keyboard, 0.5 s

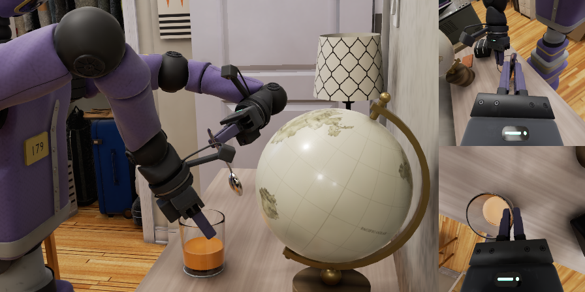R -38 367 820, 47 87 15, 30 1 -95, 6. L -14 251 955, -62 26 -74, -65 35 68, 7. Camera 1221, -1 26 96, 100 5 0

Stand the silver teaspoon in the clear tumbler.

R> x1 L> a10 r11 s33 k4 q11 j17 x7
